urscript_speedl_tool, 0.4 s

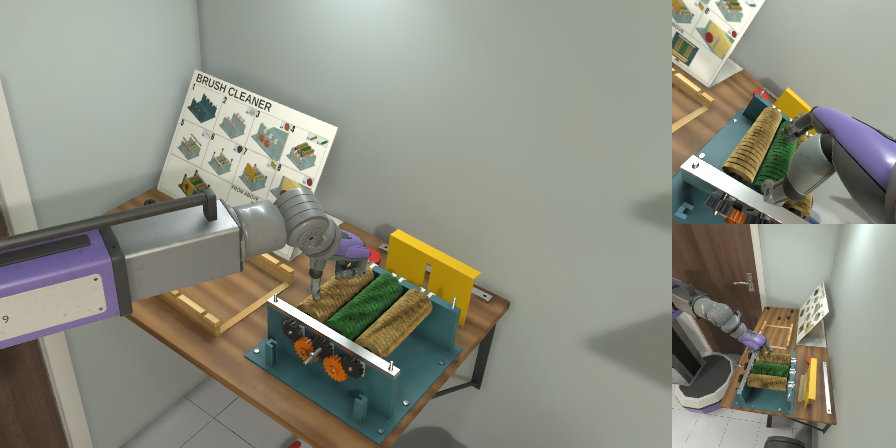R 31 777 904, -2 100 1, 63 0 78, 68, tips 15 6 122, 24 89 123, 6 89 123, -8 32 78, -18 32 70. Base. Camera 955, 3 59 81, 100 -5 0

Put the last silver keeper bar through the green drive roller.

speedl(in_tool([-0.002, 0.008, 0.006, 0.01, 0.00, 0.00]), a=5)
rq_move(69)
set_thumb([0.000, 0.000, 0.000])
set_index([0.000, 0.000, 0.000])
set_middle([0.000, 0.000, 0.000])
set_ring([0.000, 0.000, 0.000])
set_little([0.000, 0.000, 0.000])
set_base([0.188, -0.059, 0.000])
